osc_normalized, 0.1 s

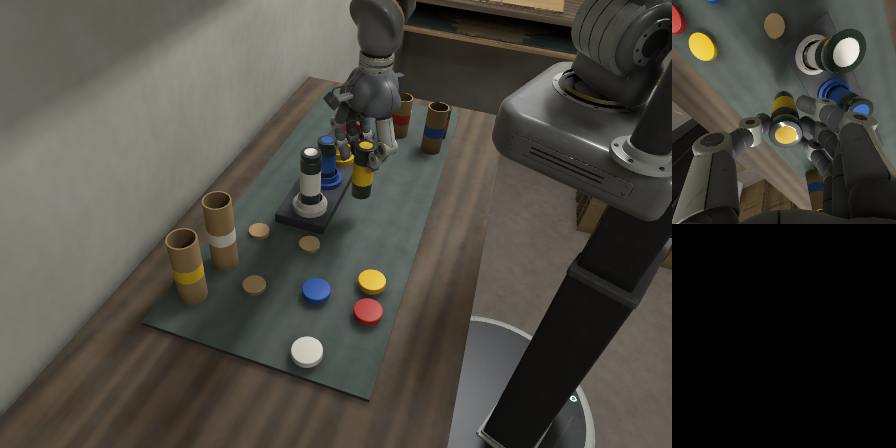R 372 210 177, 1 0 -100, 96 -26 1, 37, tips 0 -29 176, 30 24 177, 0 31 179, -30 24 177. Base. Camera -109 875 720, 47 -58 -67, -75 -67 5

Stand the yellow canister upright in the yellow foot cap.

[0.111, -0.101, 0.021, 0.001, -0.010, 0.001, 0.71, 0.000, 0.000, 0.000, 0.000, 0.000, 0.000, 0.000, 0.000, 0.000, 0.000, 0.000, 0.000, 0.000, 0.000, 0.000]
